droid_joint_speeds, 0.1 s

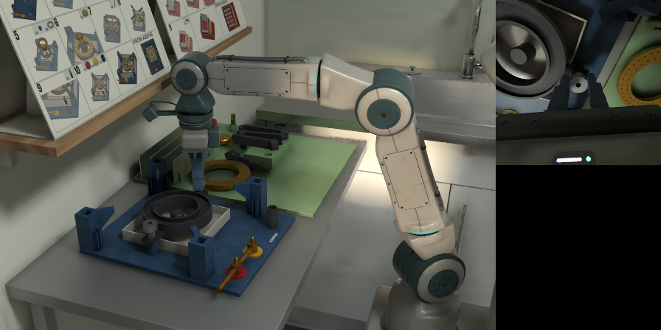R joints -34 14 -29 79 7 89 166, 519 97 77, 0 0 -100, 35 -94 0, 24. Torso joints 107. Base. Camera 57 1060 623, 31 -84 -43, -94 -34 -1

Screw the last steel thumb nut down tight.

[0.00, 0.00, 0.00, 0.00, 0.00, 0.00, 0.06, 1.00, 0.000, 0.000, 0.000, 0.00]
